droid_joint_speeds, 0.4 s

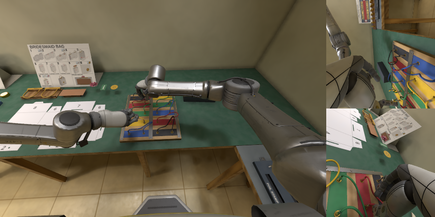R joints 70 25 -76 87 51 -52 33, 695 91 92, 6 -5 -100, 63 78 0, 15, tips 16 35 134, 25 67 135, 7 66 135, -11 44 71. L joints 62 79 -100 136 -33 -24 37, 501 149 171, 81 -13 -57, 15 99 0, 42, tips 12 -11 130, 16 -91 132, 6 -47 80, -11 -44 71. Torso joints 733. Base. Head -2 49. Camera 134 -1 629, 66 -3 -75, -4 -100 0

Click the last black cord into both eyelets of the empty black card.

[-0.09, -0.04, -0.02, -0.09, -0.07, 0.09, -0.03, 0.91, 0.001, -0.008, 0.006, 0.000, 0.000, 0.002, 0.000, 0.003, 0.005, 0.000, 0.001, 0.002, 0.00, 0.00, 0.00, 0.00, 0.00, 0.00, 0.00, 0.59, 0.000, 0.000, 0.000, 0.000, 0.000, 0.000, 0.000, 0.000, 0.000, 0.000, 0.000, 0.000, 0.000, 0.000, 0.000, 0.000, 0.00, 0.00]
